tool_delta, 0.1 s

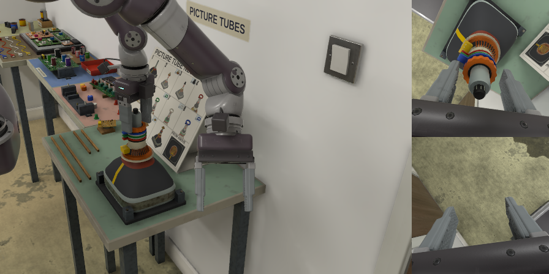R 48 443 595, 3 81 -59, -100 -1 -6, 74. L -161 468 967, -1 100 0, 55 0 84, 63. Base. Camera 690, 2 46 89, 100 -3 0

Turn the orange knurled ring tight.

L500499500500500445500 B500500500
